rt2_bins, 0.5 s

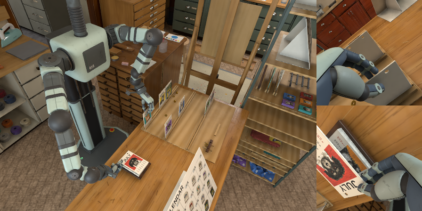R 488 -254 79, -3 99 -13, 6 -13 -99, 0, tips 13 36 104, 19 46 105, 6 45 105, -8 30 51. L 408 88 132, 12 -25 -96, -99 -9 -10, 17, tips 13 -25 105, 20 -54 106, 6 -55 105, -9 -34 55. Base. Camera 915 -620 1048, -37 61 -71, 83 55 4

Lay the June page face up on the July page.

0 118 138 125 128 128 128 253 128 128 128 128 128 128 128 128 128 128 128 128 128 128 128 128 128 128 255 128 120 128 128 135 128 128 135 128 128 128 128 128 128 128
